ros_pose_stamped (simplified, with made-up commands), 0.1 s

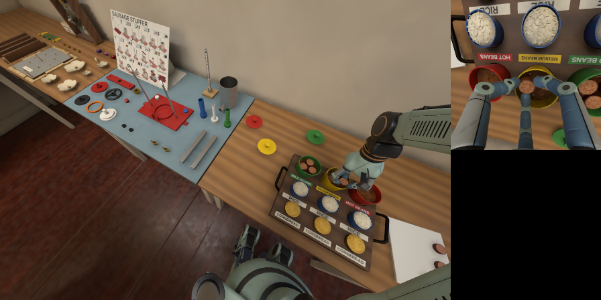R 390 -53 82, -13 -19 -97, 49 84 -23, 25, tips 0 -20 146, 19 11 146, -18 10 146. Base. Camera 33 242 613, 42 24 -88, 50 -87 0
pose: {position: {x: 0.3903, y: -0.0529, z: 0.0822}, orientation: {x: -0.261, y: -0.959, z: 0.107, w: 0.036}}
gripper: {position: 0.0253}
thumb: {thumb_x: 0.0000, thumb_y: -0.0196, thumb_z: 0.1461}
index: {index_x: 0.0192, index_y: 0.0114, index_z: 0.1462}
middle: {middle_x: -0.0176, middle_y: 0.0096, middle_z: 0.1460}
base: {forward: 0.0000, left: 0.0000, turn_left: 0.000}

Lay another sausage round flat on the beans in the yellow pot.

pose: {position: {x: 0.3905, y: -0.0529, z: 0.0779}, orientation: {x: -0.261, y: -0.959, z: 0.107, w: 0.035}}
gripper: {position: 0.0100}
thumb: {thumb_x: 0.0000, thumb_y: -0.0160, thumb_z: 0.1448}
index: {index_x: 0.0147, index_y: 0.0088, index_z: 0.1448}
middle: {middle_x: -0.0133, middle_y: 0.0071, middle_z: 0.1441}
base: {forward: -0.0001, left: -0.0001, turn_left: 0.000}
